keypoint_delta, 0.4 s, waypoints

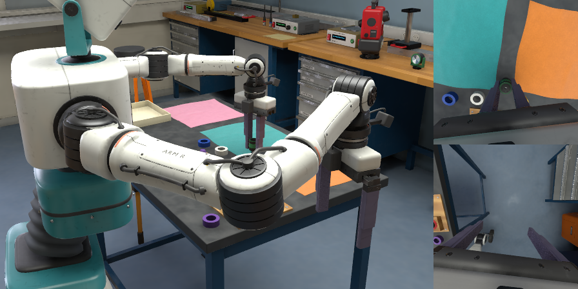R 232 513 829, 0 100 0, 35 0 -94, 128. L 108 617 1458, 0 100 0, 73 0 -68, 31. Base. Camera 628, -1 39 92, 100 2 0

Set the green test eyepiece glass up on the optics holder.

R500500500 L500446500496500504504500496
